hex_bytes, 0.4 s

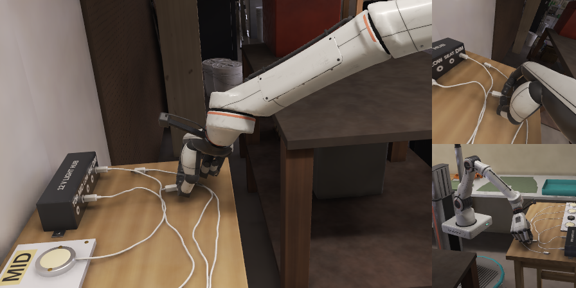R -113 499 832, -38 93 -3, -7 0 100, 0, tips 25 52 154, 28 78 157, 9 62 94, -14 58 84, -30 58 76. Camera 503, -3 42 91, 100 6 0

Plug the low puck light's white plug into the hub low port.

A287EA716883815886FFF7FE7C58247F283881E8008147CE7FF81A7DF7F980E7E0
